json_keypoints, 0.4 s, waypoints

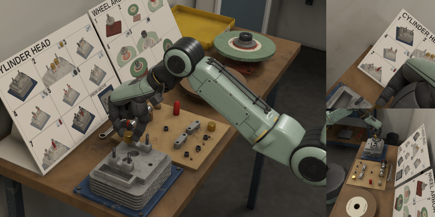R 630 209 155, 0 -1 -100, 95 31 -1, 8, tips 20 36 148, 21 73 150, 8 54 76, -14 52 67. Camera -163 904 918, 59 -60 -55, -69 -72 5
{"arm": {"points": [630.9, 210.4, 275.5, 616.9, 204.6, 155.6, 643.9, 213.5, 155.4], "thumb": [19.8, 36.2, 148.3], "index": [21.0, 73.5, 150.0], "middle": [8.4, 54.0, 75.5], "ring": [-13.5, 52.2, 66.8]}}

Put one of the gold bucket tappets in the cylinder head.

{"arm": {"points": [630.7, 213.2, 230.3, 620.1, 208.7, 110.4, 639.1, 215.1, 110.2], "thumb": [21.7, 51.0, 144.2], "index": [23.3, 58.8, 145.1], "middle": [8.3, 53.2, 75.5], "ring": [-13.5, 52.3, 66.7]}}
